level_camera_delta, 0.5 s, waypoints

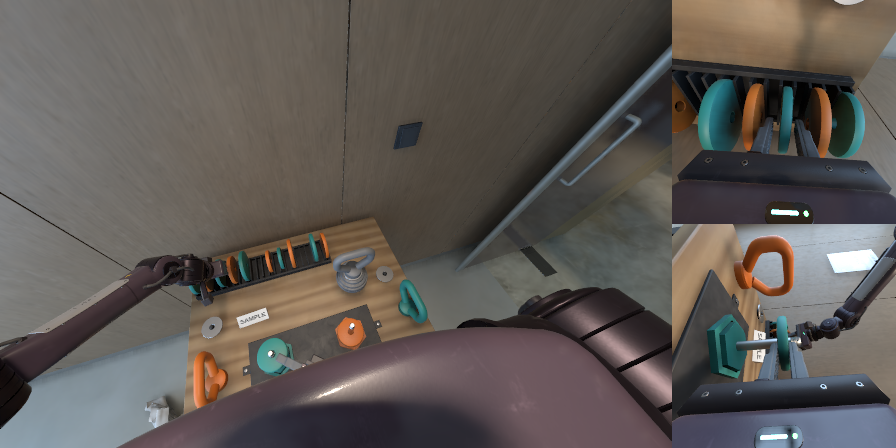R -150 731 77, -92 0 38, 0 -100 0, 14. L -419 743 344, -13 91 40, -95 0 -31, 30. Base. Camera 822, 0 80 60, 100 0 0

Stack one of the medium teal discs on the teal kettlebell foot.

R499518500500500501579 L500500500500500500470 B500500500
